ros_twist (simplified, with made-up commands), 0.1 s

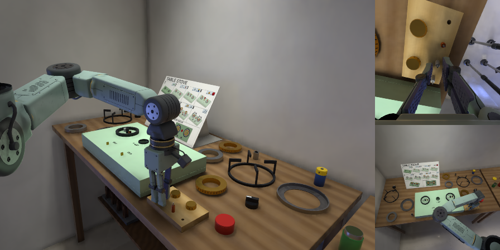R 558 -142 45, 0 0 -100, -100 -5 0, 20. Base. Camera 121 -551 445, 76 57 -31, 61 -79 3

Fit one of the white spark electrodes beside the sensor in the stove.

twist: {linear: {x: 0.000, y: 0.001, z: -0.004}, angular: {x: -0.07, y: -0.04, z: 0.00}}
gripper: {position: 0.007}
cmd_vel: {linear: {x: 0.000, y: 0.000}, angular: {z: 0.00}}
